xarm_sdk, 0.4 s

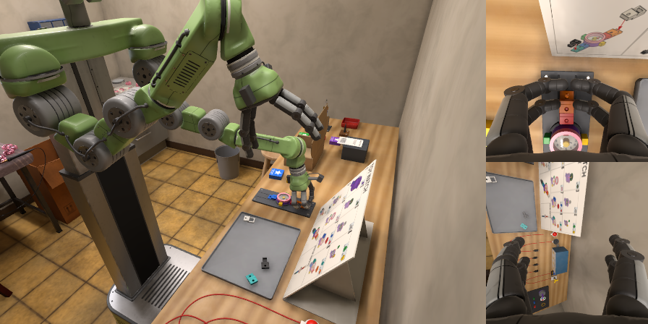R 694 -93 486, 41 11 -90, 90 8 42, 126, tips 18 -74 147, 18 74 147, -18 74 147, -18 -74 147. L 671 261 21, 26 0 -97, 0 -100 0, 2, tips 18 12 128, 18 -7 127, -18 -17 131, -18 17 131. Base. Camera 866 -565 748, -41 74 -53, 89 46 -5
right.set_servo_cartesian([694.1, -93.1, 486.2, 154.9, -4.0, 96.7])
right.set_gripper_position(850)
right.move_thumb(18.4, -73.8, 146.7)
right.move_index(18.4, 73.7, 146.7)
right.move_middle(-18.4, 73.7, 146.7)
right.move_ring(-18.4, -73.6, 146.7)
left.set_servo_cartesian([671.3, 260.6, 20.8, 179.9, -15.0, -0.1])
left.set_gripper_position(16)
left.move_thumb(18.4, 11.8, 128.1)
left.move_index(18.4, -6.6, 126.7)
left.move_middle(-18.4, -17.0, 130.6)
left.move_ring(-18.4, 17.1, 130.6)
base.move(0.0, 0.0, 0.0)

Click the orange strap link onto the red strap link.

right.set_servo_cartesian([694.3, -93.0, 486.1, 155.0, -4.0, 96.7])
left.set_servo_cartesian([669.8, 260.8, 24.5, 179.9, -15.0, -0.1])
left.set_gripper_position(147)
left.move_thumb(18.4, 19.2, 131.1)
left.move_index(18.4, -19.0, 130.8)
left.move_middle(-18.4, -19.0, 130.6)
left.move_ring(-18.4, 19.1, 130.6)
